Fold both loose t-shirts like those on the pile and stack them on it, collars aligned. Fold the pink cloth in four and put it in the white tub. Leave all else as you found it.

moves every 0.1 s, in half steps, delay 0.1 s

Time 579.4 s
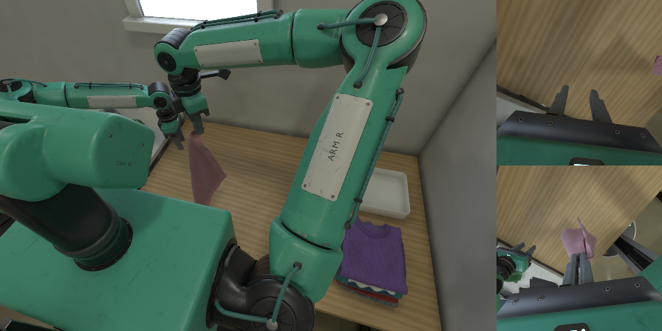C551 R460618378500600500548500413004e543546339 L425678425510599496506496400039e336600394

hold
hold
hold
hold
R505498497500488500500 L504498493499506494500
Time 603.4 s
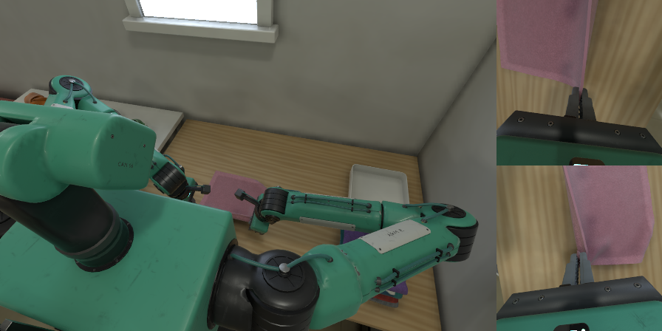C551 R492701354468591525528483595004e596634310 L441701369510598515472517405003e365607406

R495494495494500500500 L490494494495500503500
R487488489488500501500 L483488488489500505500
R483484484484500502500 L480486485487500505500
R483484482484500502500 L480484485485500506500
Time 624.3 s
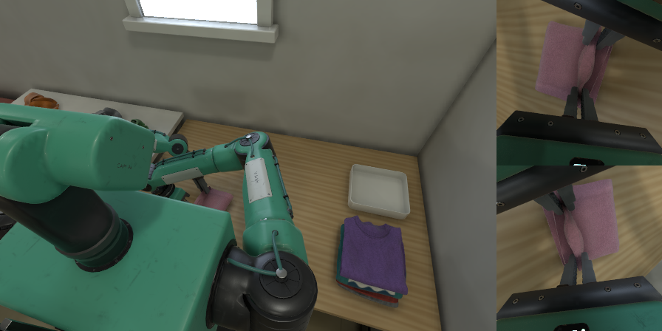C551 R438712372550587493575453454009e498634370 L446713393535587466417546532008e343629397

R501498498501500504509 L501496498500500502511
R501498498 L503496497502500501500
R501498498503500503510 L501498498503500503510
R501498498503500503500
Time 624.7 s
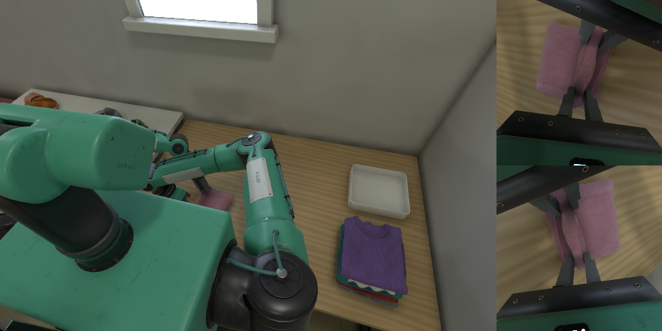C551 R438712372548587493576455454020e499634370 L447712392534588467416545532028e344629397

R500498498501500504500 L500498500501500504500
R496498501504498507500 L498498500503502505500
R492500502504498509500 L494498501504502509500
R484500504504498509500 L490498502504502509500
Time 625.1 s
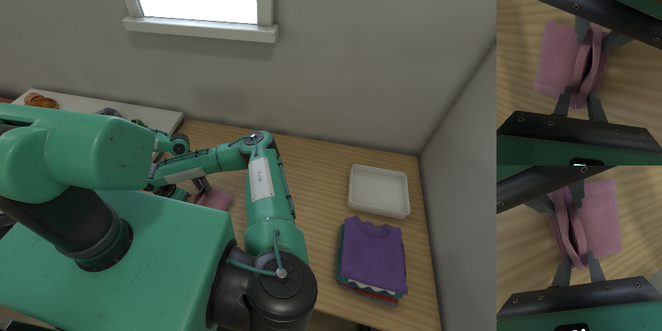C551 R437712373544590496578459453028e501634370 L446712393531589468415541533029e345628398

R479500507504498509500 L485500506505502511500
R474500511505498511500e492496500 L479500507505502511500
R471500509505498511500 L476500510505502511500
R473500509505498511497 L476500512506502509500
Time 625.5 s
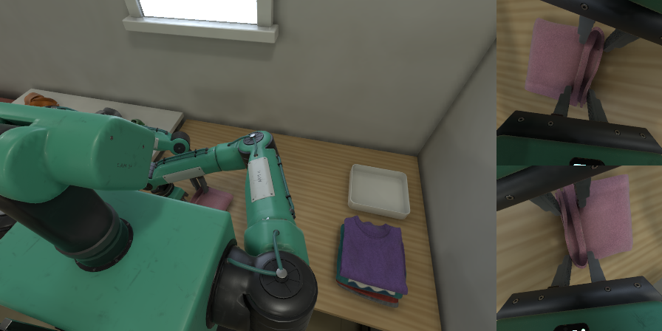C551 R432713375538593499582466453028e500634370 L442713395523593470413533536029e346626398

R475502508505498511509 L476500512506502509500
R482500509506498509500 L476500512505502511500
R489498505504498509500 L479498514505500511500
R497490503503498512500 L483492515504496507500
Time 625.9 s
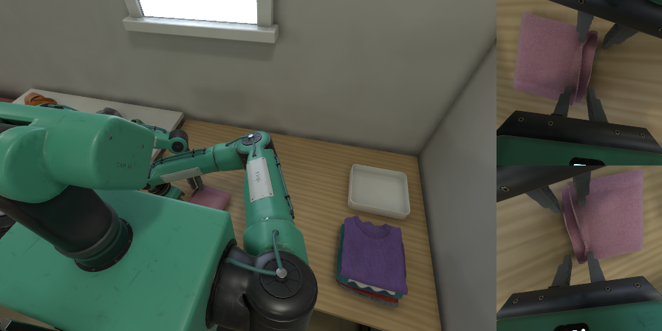C551 R427713377531595503585474454028e499634370 L437713398516595474411526538029e345623398

R502480501503498512504 L486484518501490506500
R506466499502498510500 L487472524501486506500
R506456499501500510500 L489462530501486506500e494476500
R506452499501500510500 L491458531501486504500e494472500
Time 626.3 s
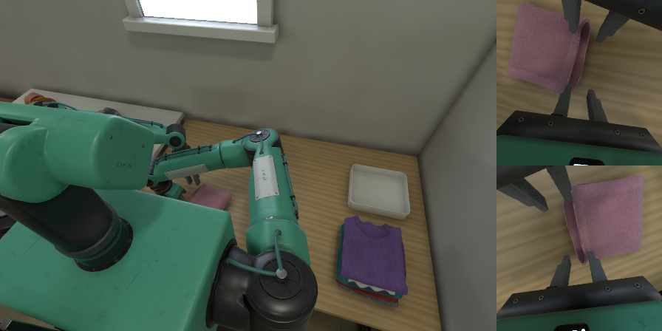C551 R427708378523597505587482454032e504632371 L434709403514596476407521531029e343621398

R508452498501498510503 L491456531501486504500
R507462496500498508500 L489456530503486505500
R510472498500498508500 L486458526503484505500
R514486499501500510500 L483464523503480503500
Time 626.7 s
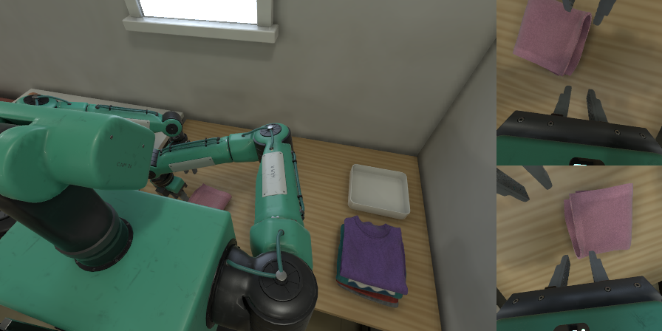C551 R429699378516598506589488455035e510628371 L431700410513597479404518521029e341615397

R518494498501500510503e539494498 L481470521503476503500
R523498494500500508500e536498497 L481470521503474505500
R530498495498500509500 L480470519503472505500
R537500493498500509500 L478472520503472503500
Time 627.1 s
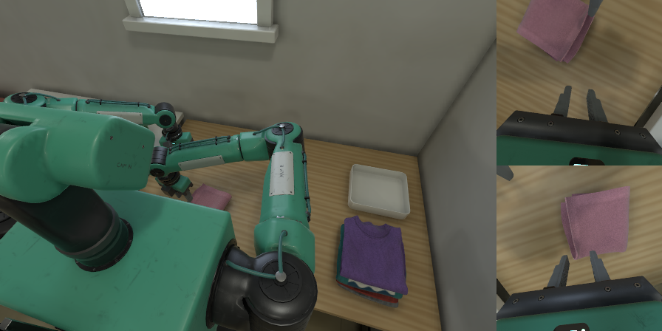C551 R433698377509599506589494455038e518627371 L427693415514598484401515504029e337611395

R543500491499500511503 L478474520503472503500
R549500490501500510500 L476474518503472503500e487482491
R553500491500500508500 L475474517503472505500
R559500489500498508500 L473474517503472505500
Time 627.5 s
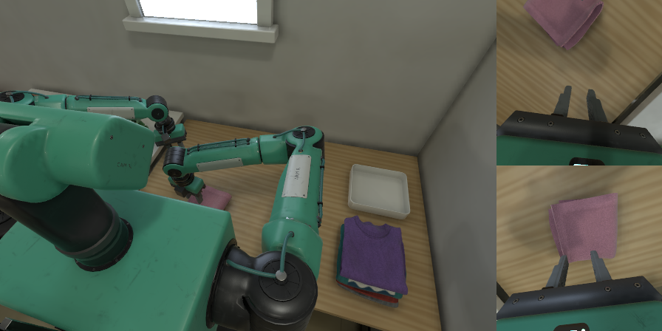C551 R442698376502600505589501455041e531629368 L422688420514598489402512483029e332608393

R563502488498498509503 L471478518503472503500
R569502487498500509500e582498467 L469478516503472503500
R571502486498500509500e583496462 L470478514503472505500
R577502485500500508500e588496455 L469478514503472505500
